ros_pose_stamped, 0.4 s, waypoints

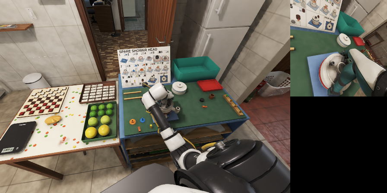R 453 -390 92, 2 1 -100, 39 -92 0, 96, tips 14 -22 118, 21 113 121, 4 113 122, -12 111 120, -28 101 104. Base. Camera 61 -42 701, 59 -33 -73, -48 -87 0
pose: {position: {x: 0.4531, y: -0.3903, z: 0.0922}, orientation: {x: -0.980, y: -0.201, z: -0.012, w: 0.002}}
gripper: {position: 0.0960}
thumb: {thumb_x: 0.0144, thumb_y: -0.0217, thumb_z: 0.1180}
index: {index_x: 0.0208, index_y: 0.1126, index_z: 0.1212}
middle: {middle_x: 0.0040, middle_y: 0.1131, middle_z: 0.1218}
ring: {ring_x: -0.0119, ring_y: 0.1111, ring_z: 0.1195}
little: {little_x: -0.0280, little_y: 0.1015, little_z: 0.1039}
base: {forward: 0.0000, left: 0.0000, turn_left: 0.000}

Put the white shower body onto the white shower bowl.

pose: {position: {x: 0.4529, y: -0.3899, z: 0.0917}, orientation: {x: -0.980, y: -0.201, z: -0.012, w: 0.002}}
thumb: {thumb_x: 0.0146, thumb_y: -0.0249, thumb_z: 0.1162}
index: {index_x: 0.0209, index_y: 0.1163, index_z: 0.1189}
middle: {middle_x: 0.0037, middle_y: 0.1165, middle_z: 0.1197}
ring: {ring_x: -0.0122, ring_y: 0.1154, ring_z: 0.1173}
little: {little_x: -0.0283, little_y: 0.1028, little_z: 0.1030}
